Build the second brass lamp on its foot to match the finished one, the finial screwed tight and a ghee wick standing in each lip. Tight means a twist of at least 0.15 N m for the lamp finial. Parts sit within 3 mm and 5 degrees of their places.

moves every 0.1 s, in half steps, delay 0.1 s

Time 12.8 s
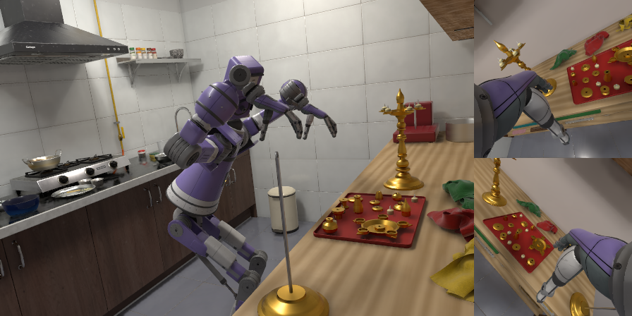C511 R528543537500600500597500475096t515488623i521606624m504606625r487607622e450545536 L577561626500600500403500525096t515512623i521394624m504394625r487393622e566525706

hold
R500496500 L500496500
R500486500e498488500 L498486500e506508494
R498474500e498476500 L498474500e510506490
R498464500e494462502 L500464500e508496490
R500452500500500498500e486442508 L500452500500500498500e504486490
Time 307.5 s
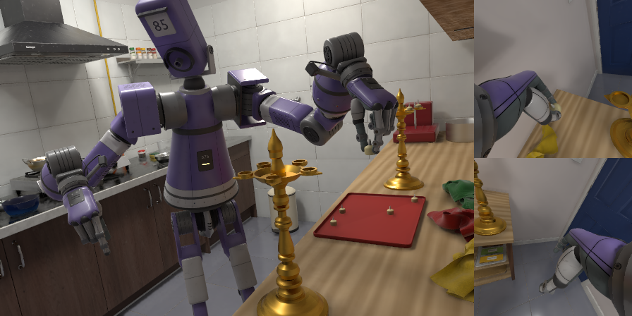C511 R413579447524597509533500405052t515501625i515593626m506543574r490540566e362566525 L557536426494600497467501594008t515470624i515440626m507455563r490457555e553534510

L401482455498510500500
L393486465498508500500e463476471
L393492479500506500500e482474483
L390498489500506500500e490474488
L396506497500506500500e492482492
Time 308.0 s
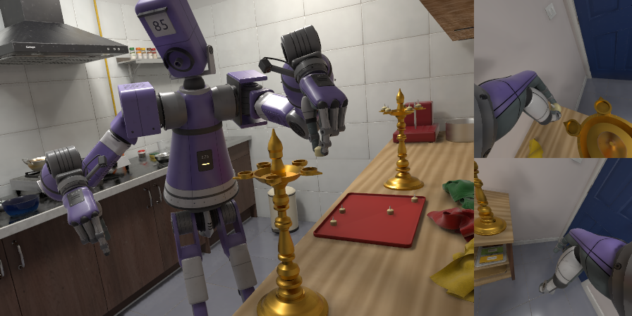C511 R413579447524597509533500405052t515501625i515593626m506543574r490540566e362566525 L532533418494600497474501596008t515470624i515440626m507455563r490457555e545528504

L402506505498506500500e484492492
L424508508500506502500e482502493
L452506507500504502500e490498496
L476506503e500494500
L490500502e506492500
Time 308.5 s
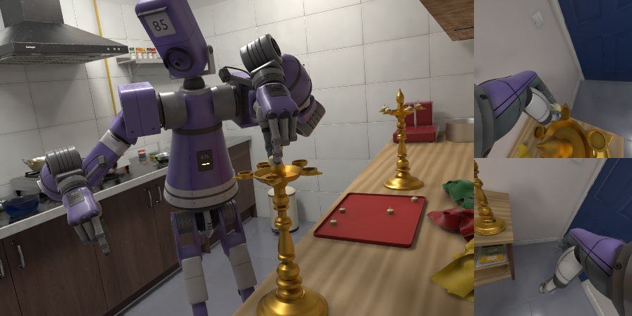C511 R413579447524597508533500405052t515501625i515593626m506543574r490540566e362566525 L512535419494600497478502597008t515470624i515440626m507455563r490457555e541525502

Lt502486496e504496500
hold
hold
hold
hold
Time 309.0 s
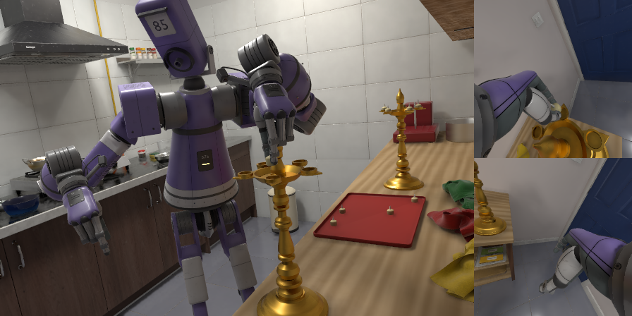C511 R413579447524597508533500405052t515501625i515593626m506543574r490540566e362566525 L511535420494600497478502597008t515470624i515440626m507455563r490457555e542525502

hold
L498510500
L498518500
L498524500
L498520500
L500520500
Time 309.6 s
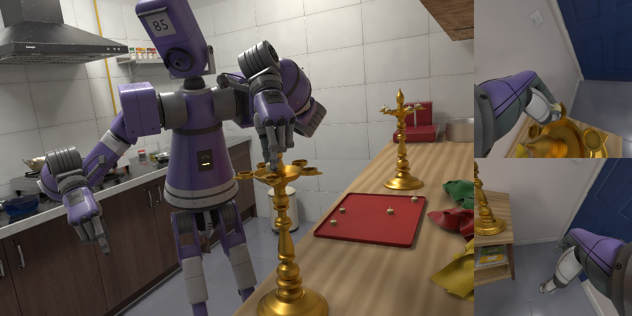C511 R413579447524597509533500405052t515501625i515593626m506543574r490540566e362566525 L511538420493600496478502597008t515470624i515440626m507455563r490457555e542527502

L500518500
L500512500
L500504500t502489497i502511496
Lt501496499i501504499
Lt500501500i500499500
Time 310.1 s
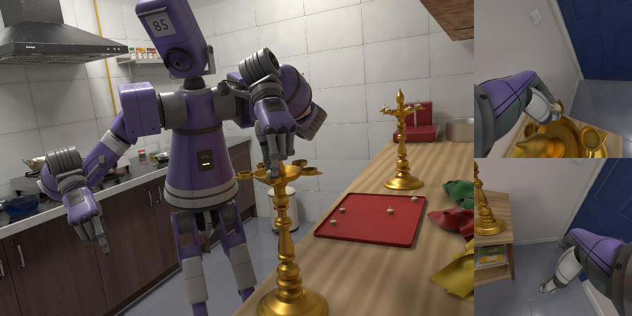C511 R413579447524597509533500405052t515501625i515593626m506543574r490540566e362566525 L511541420493600497478502597009t516471624i516439626m507455563r490457555e542529503

Li500499500
Lt500502500i500498500
Lt500502500i500498500
Lt500506500i499493500m500500502r500501502
Lr500501505
Lt500502500m500501507r500502508
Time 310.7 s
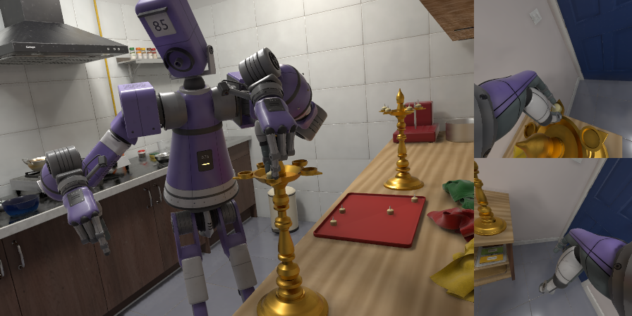C511 R413579447524597509533500405052t515501625i515593626m506543574r490540566e362566525 L511541420493600497478502597016t515475624i515434626m507455563r490458556e542529503

Lm500503506r500502506
Lm500501507r500501505
Li500500499m499500505r500500503
hold
hold
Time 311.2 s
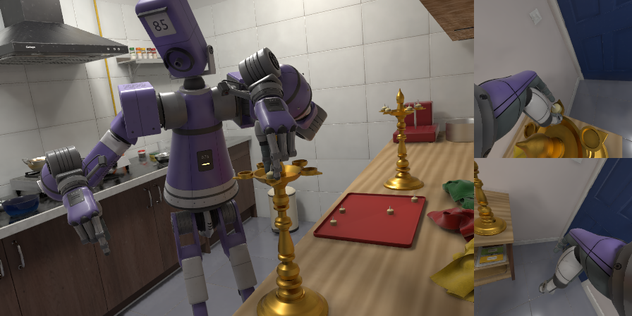C511 R413579447524597509533500405052t515501625i515593626m506543574r490540566e362566525 L511541420493600497478502597018t516476624i515430625m506457572r490460565e542529503

Lm500500502r500500501
L500498500m500500501
L500484500
L502464500
L512444502498500508500
L526430507496500516500
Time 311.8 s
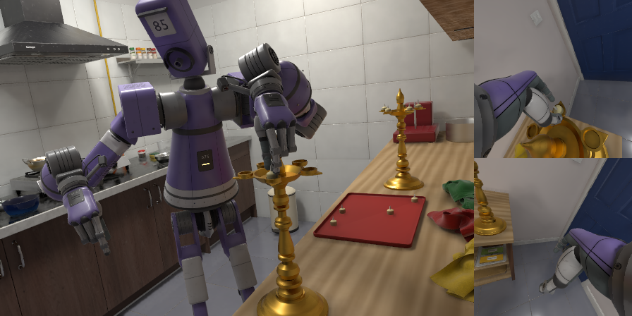C511 R413579447524597509533500405052t515501625i515593626m506543574r490540566e362566525 L511536420493600496478502598018t516476624i515430625m506457574r490459566e542526502

L552412514493498530500
L569400520491496544500
L581396524486496552500
L583400531486496554500t499499500i500501500
L585424549486496554500t500494499i501505499m500500499r500500499e557506542
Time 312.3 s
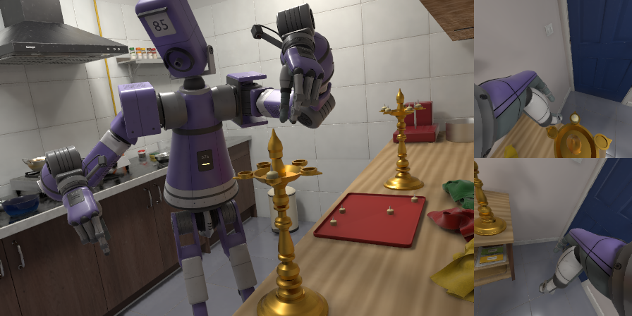C511 R413579447524597508533500405052t515501625i515593626m506543574r490540566e362566525 L526511424460591487475502597018t516476624i515430625m506457574r490459566e553520507

L580456566487498546500t499500500i500501500m500500501r500501500
L567500588493504518500t500501500i500499500m500500501
L551538604500510490500r500500501
L535566605503512476500
L525580601505512478500
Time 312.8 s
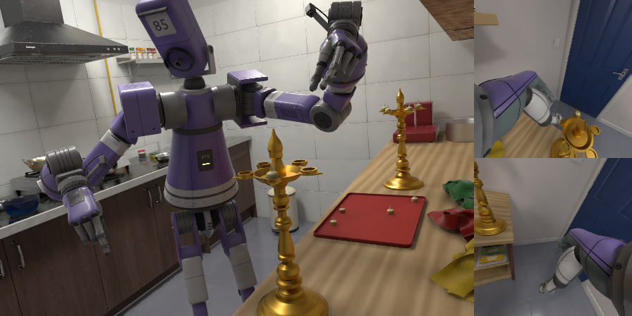C511 R413579447524597509533500405052t515501625i515593626m506543574r490540566e362566525 L542506442442580482476504597017t515475624i515430625m506457574r490460566e565529520

L523588603505510480500
L525588605505510480500
L523588603505512480500
L523588603505512480500
L523588603505510480500
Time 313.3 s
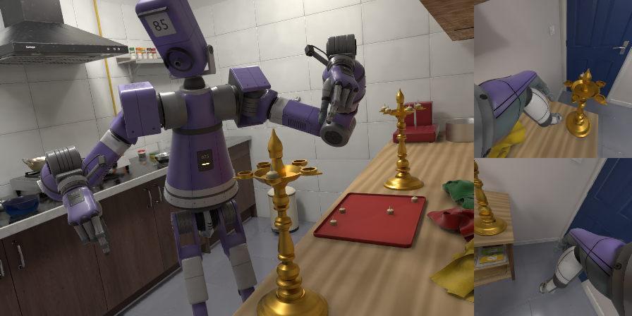C511 R413579447524597508533500405052t515501625i515593626m506543574r490540566e362566525 L550530471458590488486506599017t515476624i515430625m506457575r490460567e576547551

L523590603505510480500e500544624
L523590603505510480500e484546620
L523588601507510480500e469550613
L527588603507512478500e453554607
L531586601505512476500
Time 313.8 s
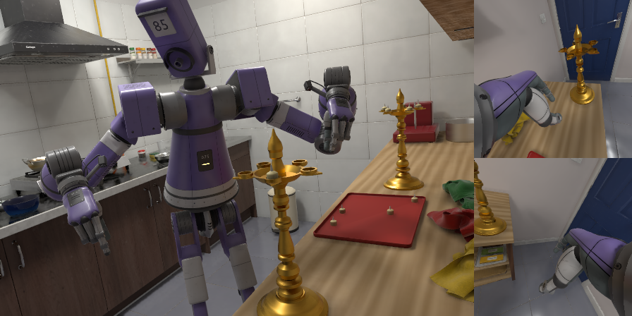C511 R413579447524597508533500405052t515501625i515593626m506543574r490540566e362566525 L557552498474596493495506600017t515476624i515430625m506457575r490460567e571560582

L537586599505512474500
L543584597505512472500
L549584596507504474500
L553580590507492478500
L554570578504472488500
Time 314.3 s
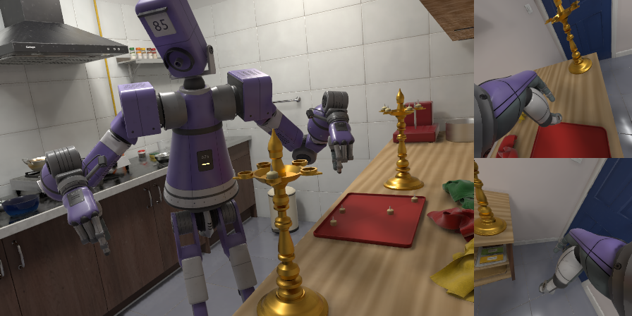C511 R413579447524597508533500405052t515501625i515593626m506543574r490540566e362566525 L569573523495600496502504600017t515476624i515430625m506457575r490460567e551571605

L556564570502454496500e415530537
L554556564502446502500e423528522
L554554560502444502500
L556550556500444502500
L556548552500444502500
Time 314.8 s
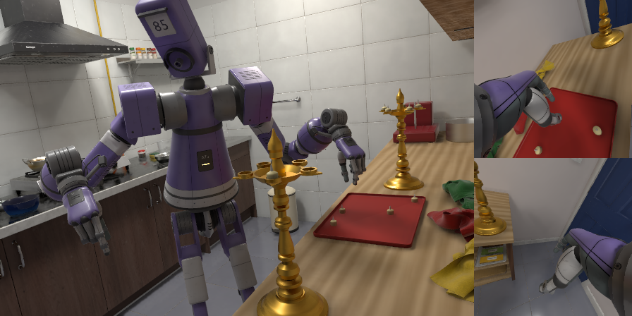C511 R413579447524597508533500405052t515501625i515593626m506543574r490540566e362566525 L582587539498600496466503594017t515476624i515430625m506457575r490460567e535576611

L557544548500444500500
L559544544500444500500
L559540542500444502500
L561538540500444502500
L559536538500444502500
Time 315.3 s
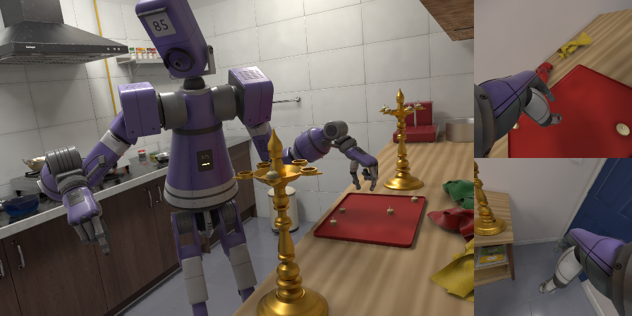C511 R413579447524597508533500405052t515501625i515593626m506543574r490540566e362566525 L599599552498600494422502563017t515476624i515430625m506457575r490460567e525582607

L559534534500446500500e497522456
L555530530500450500500
L547526523500456500500
L535520517500466500500
L522512509500478500500
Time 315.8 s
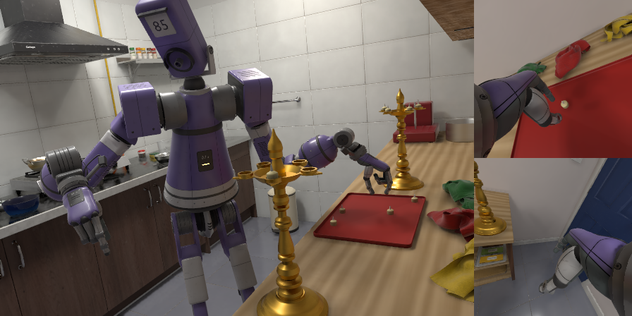C511 R413579447524597509533500405052t515501625i515593626m506543574r490540566e362566525 L613607560500600493403502523017t515476624i515430625m506457575r490460567e526586597

L512506504500488500500
hold
hold
hold
hold
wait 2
